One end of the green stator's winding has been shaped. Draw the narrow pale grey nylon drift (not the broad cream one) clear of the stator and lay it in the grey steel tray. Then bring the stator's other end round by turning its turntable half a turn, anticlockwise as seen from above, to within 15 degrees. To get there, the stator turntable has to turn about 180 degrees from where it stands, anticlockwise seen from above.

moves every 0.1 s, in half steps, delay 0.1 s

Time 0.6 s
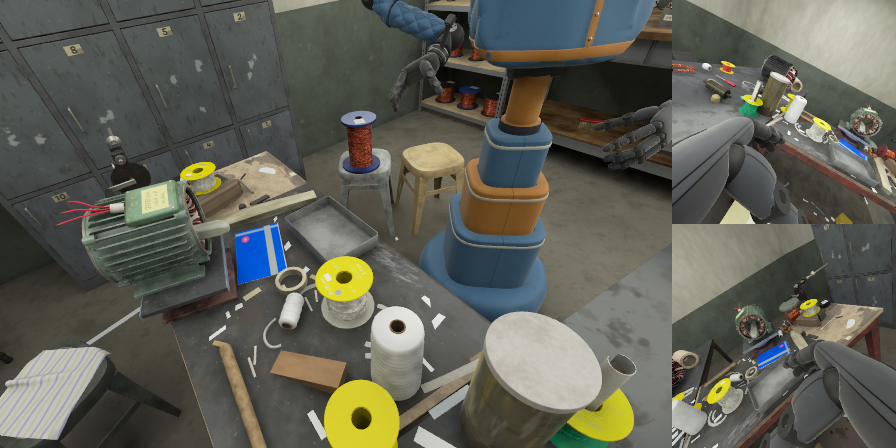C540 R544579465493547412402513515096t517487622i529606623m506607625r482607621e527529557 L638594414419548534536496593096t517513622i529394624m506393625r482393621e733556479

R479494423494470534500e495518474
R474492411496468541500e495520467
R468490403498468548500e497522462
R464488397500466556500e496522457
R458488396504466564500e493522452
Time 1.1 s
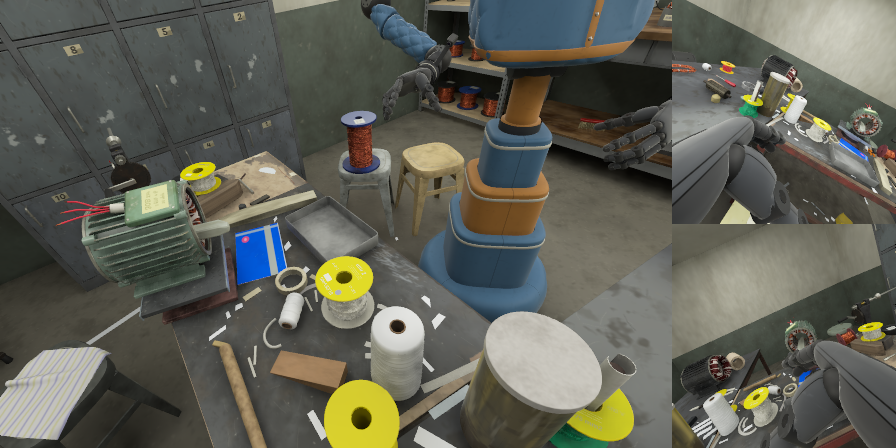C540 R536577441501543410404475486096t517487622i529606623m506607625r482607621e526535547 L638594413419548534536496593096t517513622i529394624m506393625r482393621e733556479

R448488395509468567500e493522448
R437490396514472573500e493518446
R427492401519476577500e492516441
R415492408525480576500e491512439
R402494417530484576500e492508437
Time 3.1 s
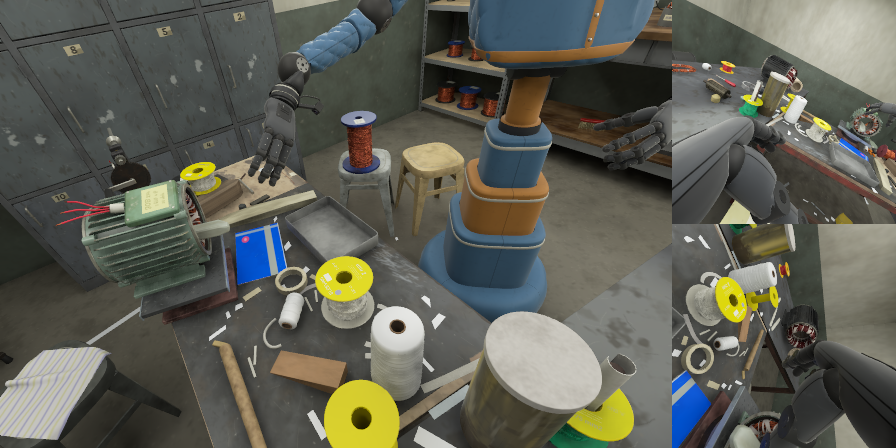C540 R450585403438576479528496404096t517487622i529606623m506607625r482607621e520531492 L638594413419548534536496593096t517513622i529394624m506393625r482393621e733556479

R500498506504498499500e499496489
R501498504
hold
hold
hold
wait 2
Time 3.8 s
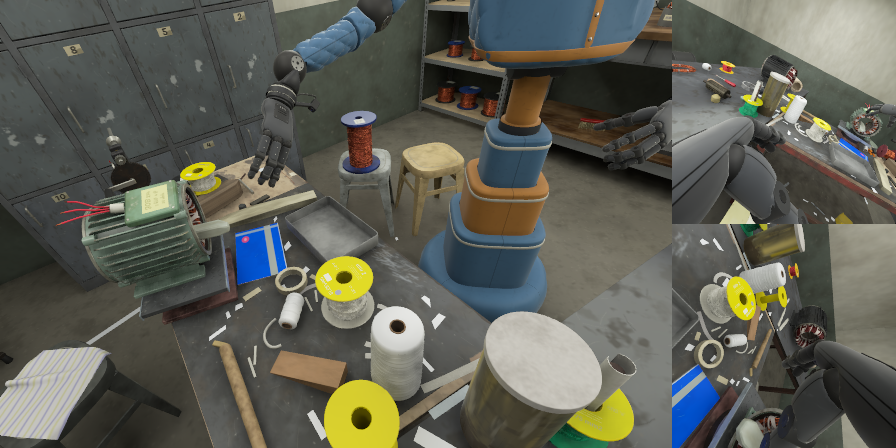C540 R449586404439577481530500404096t517487622i529606623m506607625r482607621e520531491 L638594413419548534536496593096t517513622i529394624m506393625r482393621e733556479

R505492504
hold
R505494504
hold
hold
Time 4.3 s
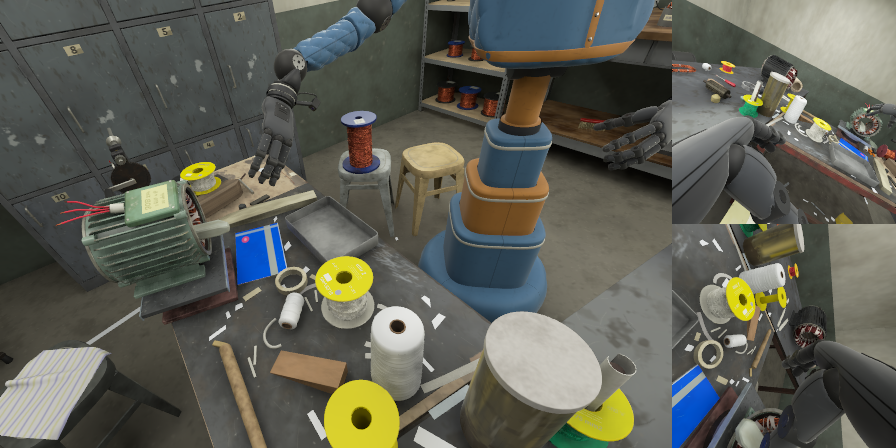C540 R450585405439577481530500404096t517487622i529606623m506607625r482607621e520531492 L638594413419548534536496593096t517513622i529394624m506393625r482393621e733556479

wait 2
Rr501485501
Rr504457493
Rr505438466
Rr503450449
Rr501475457
Rr500495478
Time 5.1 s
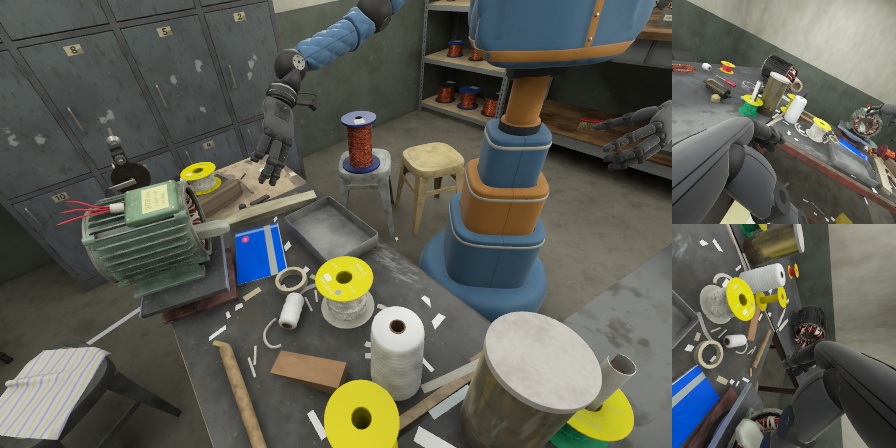C540 R450585405439577481530500404096t517487622i529606623m506607625r487541582e520531492 L638594413419548534536496593096t517513622i529394624m506393625r482393621e733556479

Rr500499493
Rr500501495
hold
R501494502 L501500502
L501504502
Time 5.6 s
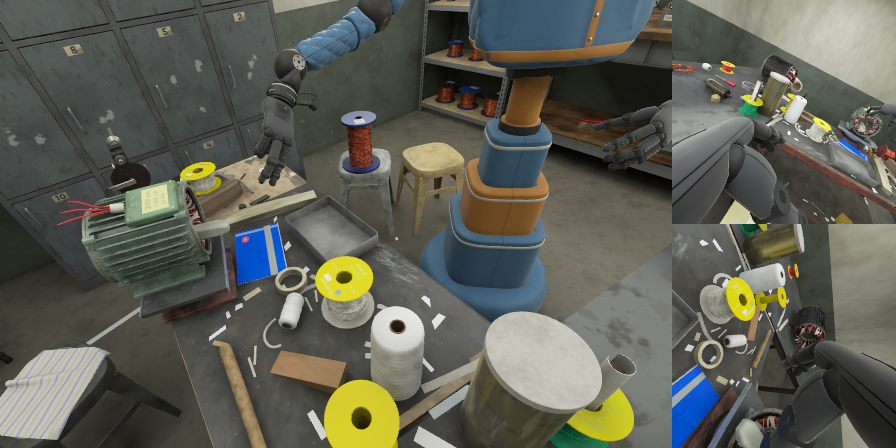C540 R450585405439577481530500404096t517487622i529606623m506607625r487541567e520531492 L638594413419548534536496593096t517513622i529394624m506393625r482393621e733556479

Re498508501 L502506501e498510499
L504508501e500516500
L503510503e500516500
Re497512503 L501512502e499514498
Re496514505 L502516501e499518498
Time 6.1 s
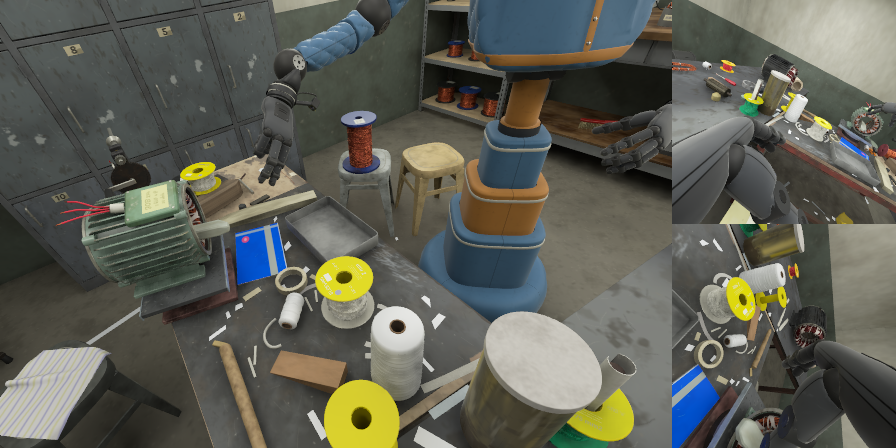C540 R450585405439577481530500404096t517487622i529606623m506607625r487541567e519534493 L638597414419548534536496593096t517513622i529394624m506393625r482393621e733560479

Re494518505 L502518501e498522499
Re494518505 L502518501e498524499
Re494520507 L503520503e500524500
R503494503e494522507 L503524503e501526498
R504494501e493524504 L501526502e499528498
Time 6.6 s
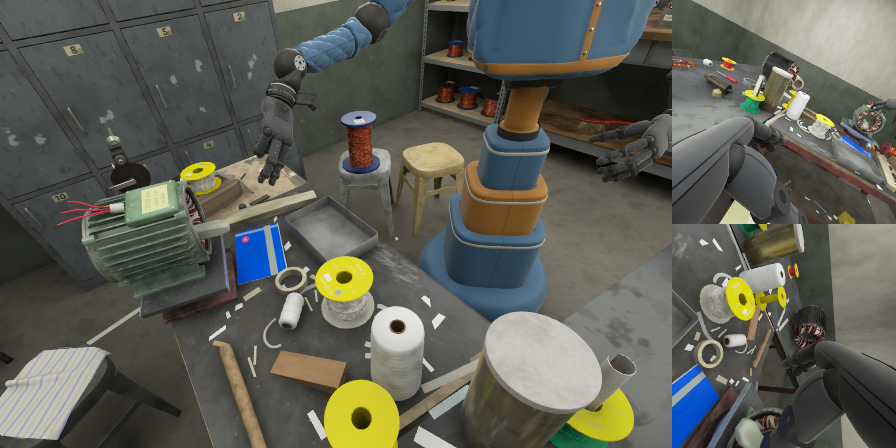C540 R450585405439577481530500404096t517487622i529606623m506607625r487541567e517540496 L638603414419548534536496593096t517513622i529394624m506393625r482393621e733566480

Re493524504 L502528501e499532498
Re492524506 L502530501e498534499
Re490526505 L501532502e498534499
Re491526503 L501532502e501536498
Re491528503 L503534503e501538498
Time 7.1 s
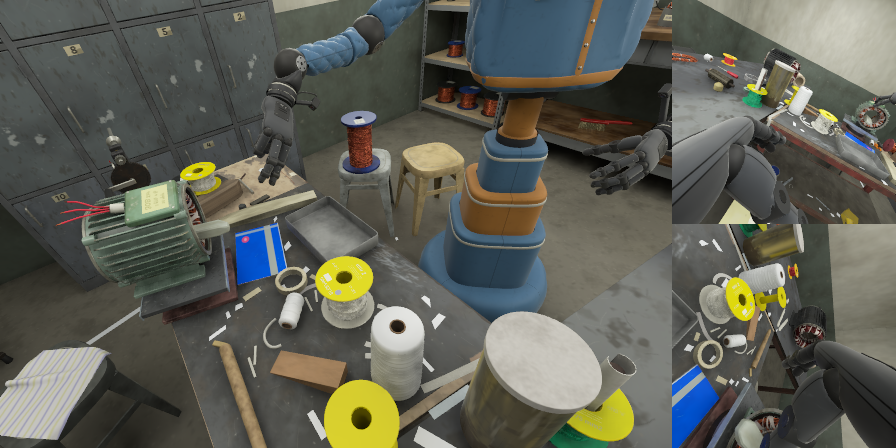C540 R450585405439577481530500404096t517487622i529606623m506607625r487541567e515547498 L638613414419548534536496593096t517513622i529394624m506393625r482393621e733575479

Re491528502 L504536501e501538498
Re491528502 L502538501e499540498
Re489528501 L502538501e499540498
Re490528499 L501540502e499542498
Re490528499 L503542503e499542498
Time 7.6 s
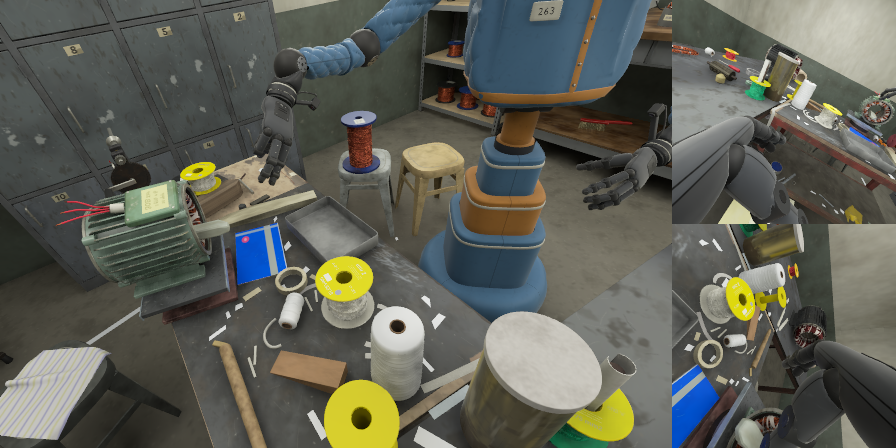C540 R450585405439577481530500404096t517487622i529606623m506607625r487541567e512555499 L638623413419548534536496593096t517513622i529394624m506393625r482393621e733586479

R503494503e490528499 L504542501e499542498
Re490526497 L502542501e499542498
Re490526497 L501542502e497542497
Re491526495 L501542502e499542498
Re489526495 L502540501e499542498
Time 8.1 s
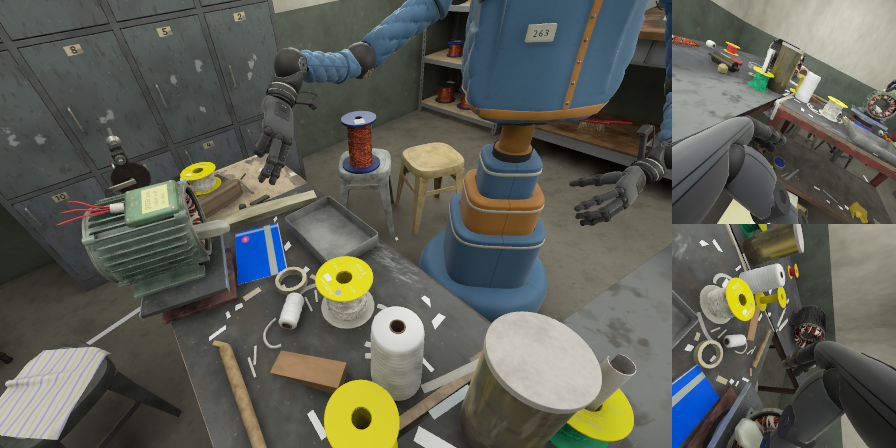C540 R450585405439577481530500404096t517487622i529606623m506607625r487541567e509563499 L638636414419548534536496593096t517513622i529394624m506393625r482393621e733598479

Re489524495 L502540501e501542498
Re490524493 L502540501e501542496
Re490526493 L503540503e501542496
Re490526493 L501538502e501542498
Re490524491 L502538501e501542496
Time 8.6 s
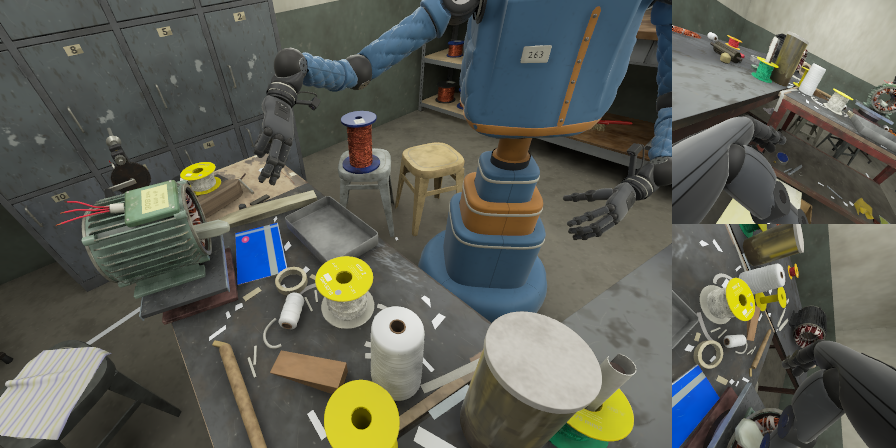C540 R450585405439577481530500404096t517487622i529606623m506607625r487541567e506570498 L638647414419548534536496593096t517513622i529394624m506393625r482393621e733610479

Re490524491 L502540501e501540496
Re490524491 L502538501e501540496
Re490524491 L501536502e501540496
Re490522491 L501536502e501540496
Re491522489 L501538502e501540496
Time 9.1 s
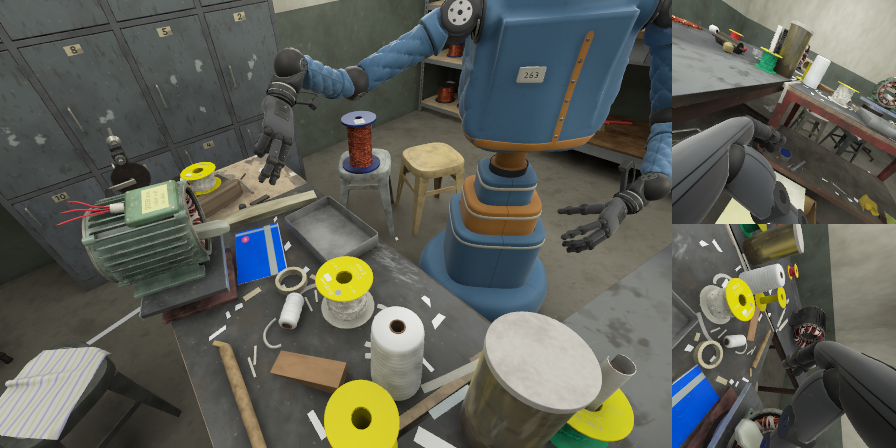C540 R450585405439577481530500404096t517487622i529606623m506607625r487541567e503577497 L638659414419548534536496593096t517513622i529394624m506393625r482393621e734621478

Re491522489 L502538501e501540496
Re491522489 L502538501e501540496
Re491522487 L502538501e501540496
Re491522487 L502538501e501540496
Re491522487 L502536501e503540497
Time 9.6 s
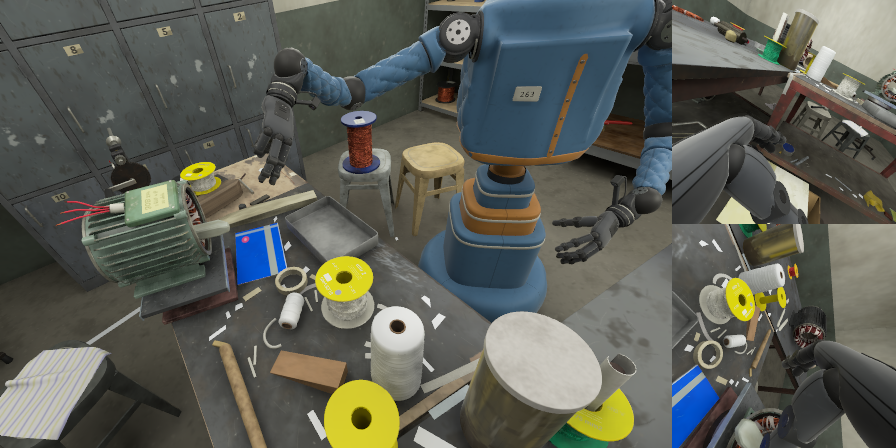C540 R450585405439577481530500404096t517487622i529606623m506607625r487541567e501583494 L638670414419548534536496593096t517513622i529394624m506393625r482393621e735632478

Re491522487 L501534502e504540495
Re492522485 L501532502e506538495
Re492520485 L502530501e504538495
R501498502e494518486 L502530501e504536495
Re493516488 L501526502e501530496
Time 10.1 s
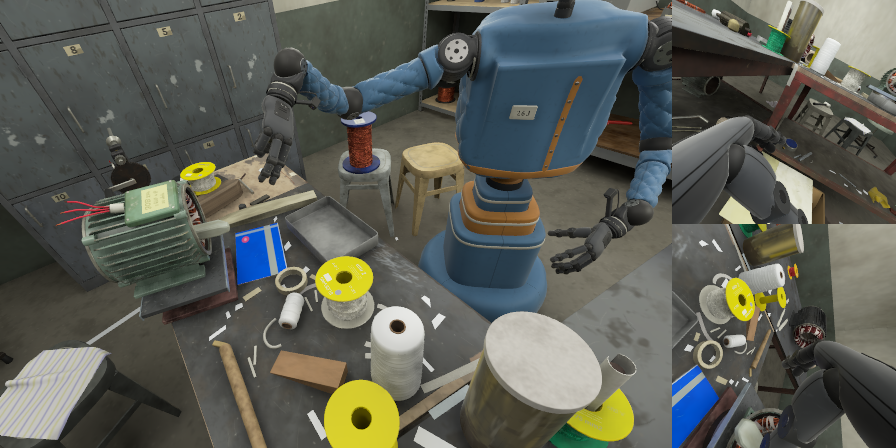C540 R450585405439577481530500404096t517487622i529606623m506607625r487541567e498589491 L638680413419548534536496593096t517513622i529394624m506393625r482393621e736642477

R503498503e495514488 L501524502e501526496
Re495514488 L502524501e501524496
Re497512489 L502522501e500524494
Re497510489 L502518501e501520496
Re497510489 L501516502e501518496
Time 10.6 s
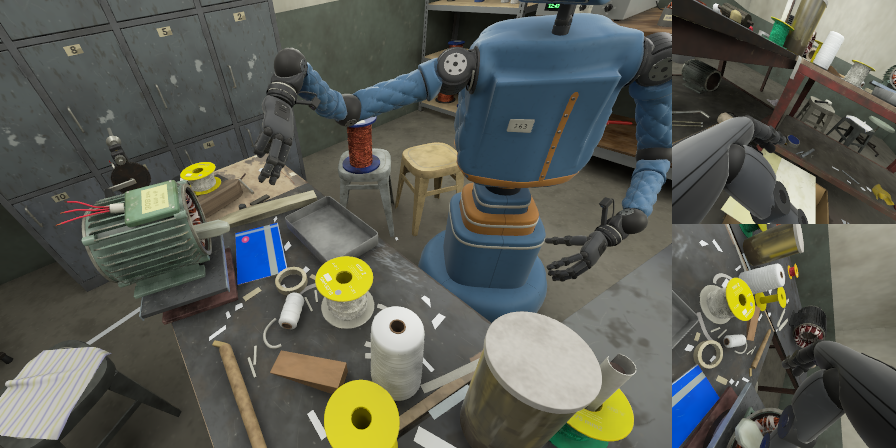C540 R450585405439577481530500404096t517487622i529606623m506607625r487541567e497592489 L638687414419548534536496593096t517513622i529394624m506393625r482393621e737649476

Re497510489 L501516502e501516496
L502514501e499514496
R502498501 L500510500e499512496
L500506500e499510496
L502504501e501506496
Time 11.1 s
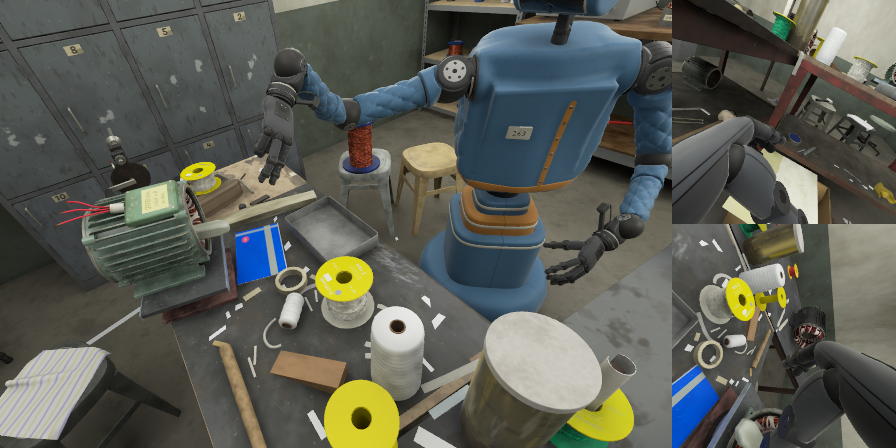C540 R450585405439577481530500404096t517487622i529606623m506607625r487541567e497594487 L638691414419548534536496593096t517513622i529394624m506393625r482393621e737652476

R503498503 L502502501e501504496
L501500502
hold
hold
hold
R502508501502500501500e498506499 L502508501e502508494
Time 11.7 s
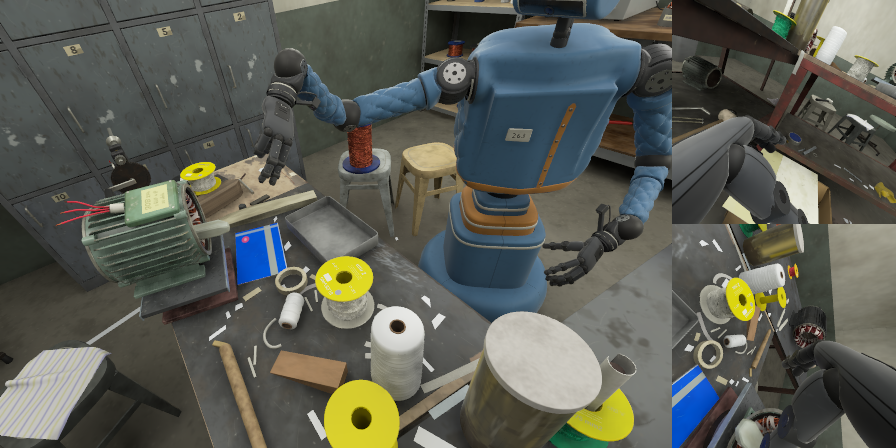C540 R450585405439577481530500404096t517487622i529606623m506607625r487541567e497595487 L638691414419548534536496593096t517513622i529394624m506393625r482393621e738652475

R501526498e495518503 L501526502e505522489
R501544498e494534505 L501542502502500501500e506534487
R502548499500500500500e495540509 L500548500e506538485
R503546503e495540509 L502548501e506536485
R505538506e496540505 L502540501e508534486
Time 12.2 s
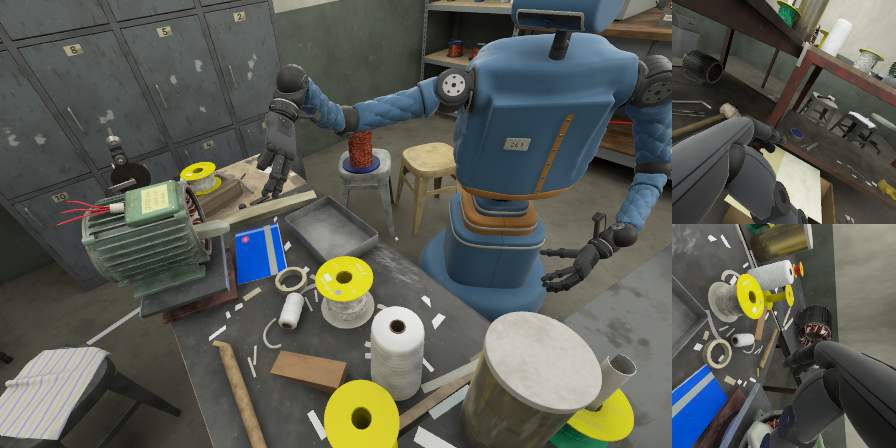C540 R450596404439577482529501404096t517487622i529606623m506607625r487541567e495603490 L638701414419548534536495593096t517513622i529394623m506393625r482393621e739661472

R504524507e496532501 L502526501498500499500e510532486
R504506507498500499500e496516501 Le512522489
hold
R503492505
hold
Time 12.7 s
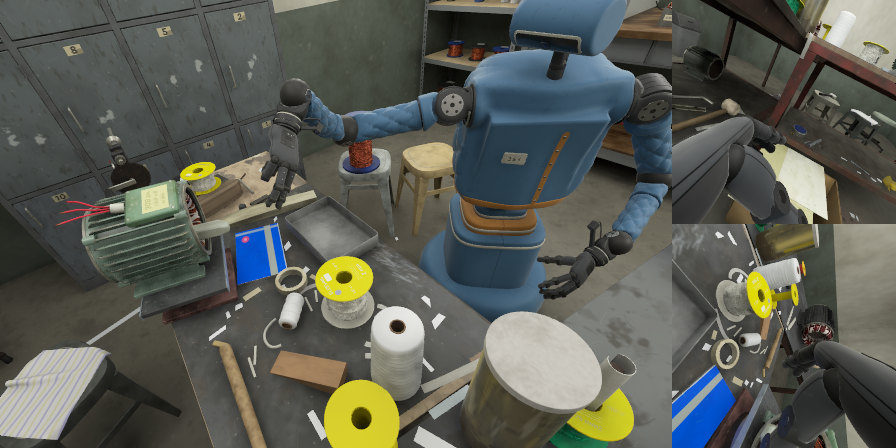C540 R450600405439577481529500404096t517487622i529606623m506607625r487541567e495607490 L638706414419548534536496593096t517513622i529394624m506393625r482393621e742665471

L500500500
R500502500t500502501i500498501m500498500
R481506492498500506500t500507502i499493501m500492500
R457512483497500510500t500511502i499489501m500488500
R442518479497500512500t500510501i499488500m500488500
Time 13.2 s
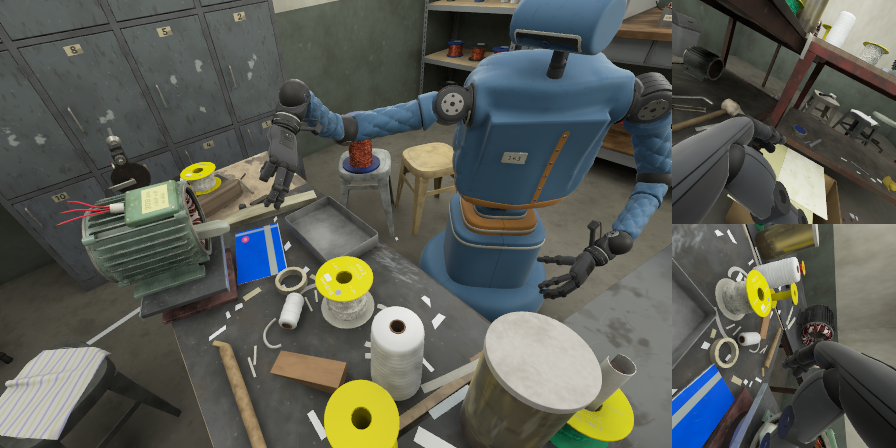C540 R446601403437575480529500404094t517491623i529601625m506602625r487541567e494607490 L638706413419548534536496593096t517513622i529394623m506393625r482393621e741665471

R434518476496500513500t500512500i499489500m500488500
R431520473495500515500t500509500i500495500m500495500
R429520473495500515500t500503500i500495500m500495500
R435520474495500515500t500502500i500499500m500499500
R442518477496500513500t500510500i500494500m500494500r500500499
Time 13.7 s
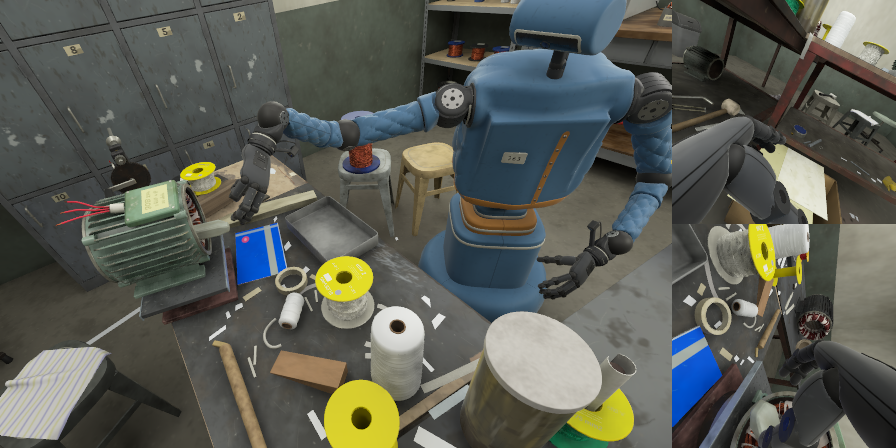C540 R427607396429567478529500404068t517504624i527588625m506589625r487541567e496608478 L638706413419548534536496593096t517513622i529394623m506393625r482393621e741665471

R453518484497500510500t500501500i500499500m500499500r500499500 L501498502
R462518487498500506500t500509500i500494500m500494499r500500499
R472518490499500504500t500497500i500502500m500501500r500500501
R479514492
R484510497
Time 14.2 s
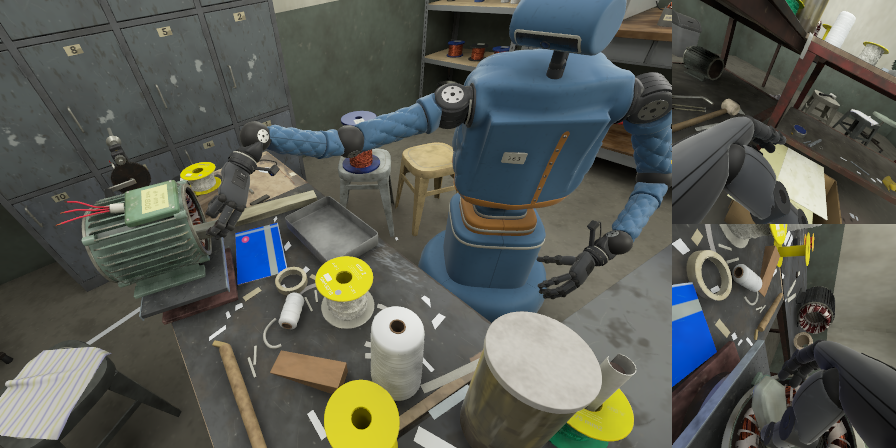C540 R415613391425562477530500405059t517510624i527585625m506585624r487540566e498606468 L638706414419548534536496593096t517513622i529394623m506393625r482393621e742665471

R492506498i500501500
R498502499
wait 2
Rt500501500i500498500m500498500
Rt500503500i500495500m500495500
hold
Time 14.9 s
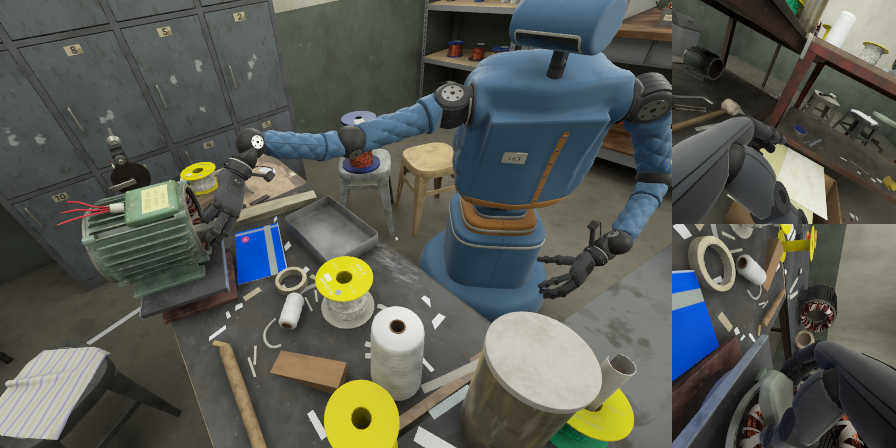C540 R413615390425562477530500404063t517507624i527586625m506586625r487540567e498606466 L638706414419548534536496593096t517513622i529394623m506393625r482393621e742665471

Rt500503500i500495500m500495500
Rt500503500i500495500m500495500
Rt500503500i500495500m500495500
Rt500503500i500495500m500495500
Rt500503500i500495500m500495500
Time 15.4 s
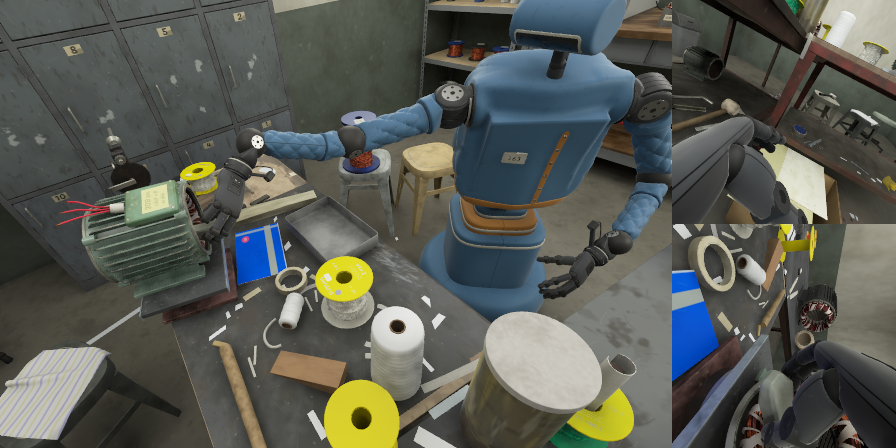C540 R413615390425562477530500404050t517512624i526578625m506578625r487540567e498606466 L638706414419548534536496593096t517513622i529394623m506393625r482393621e742665471

Rt500504500i500495500m500495500
Rt500504500i500495500m500495500
Rt500500499i500499500m500495500
R503496503m500495500
Rt500499500m500495500
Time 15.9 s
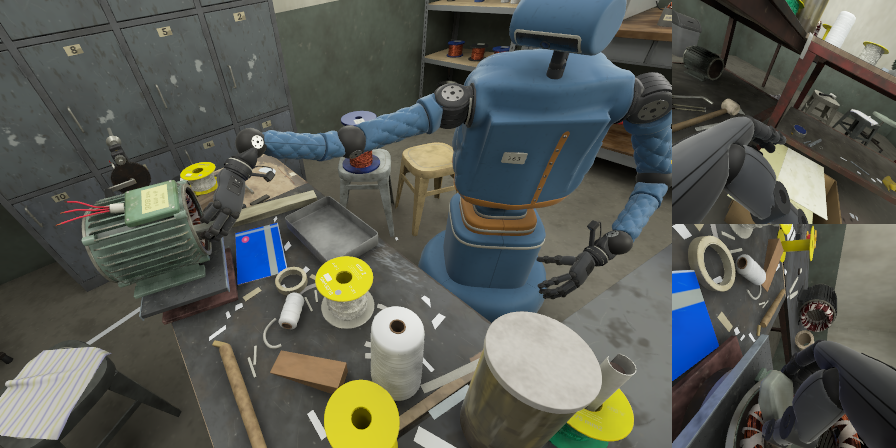C540 R413615390425562477530500404043t517513624i526574625m506571625r487540567e498606466 L638706414419548534536496593096t517513622i529394624m506393625r482393621e742665471

Rt500506499i500497499m500498499
Rt501523497i499489498m500492497r500500498
Rt503538490i499482496m500485494r500500497
Rt504542487i498480495m500481492
R510492507499500504500i498479494r500500497
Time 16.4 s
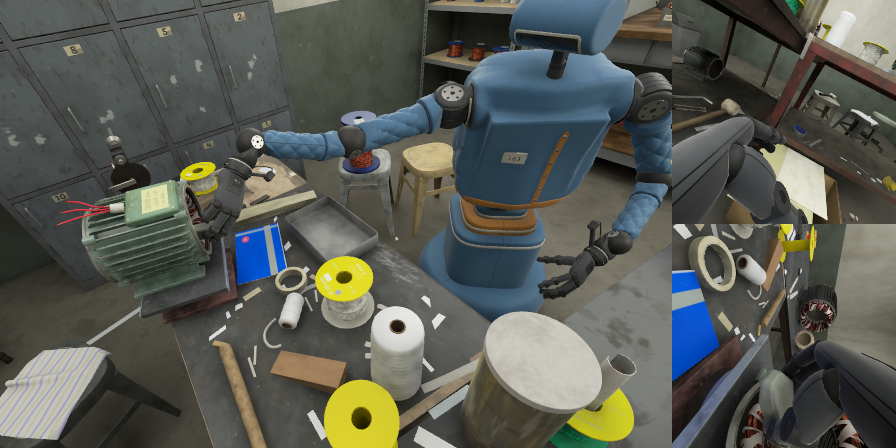C540 R413615391425562477529500404038t517517623i526573625m506569624r487541564e498606466 L638706414419548534536496593096t517513622i529394624m506393625r482393621e742665471

R522488511497500510500t504541486i498477493m500479491r500500497
R533486514497500512500
R545484517497500510500r500500497
R554484520498500508500
R563488521e499518560
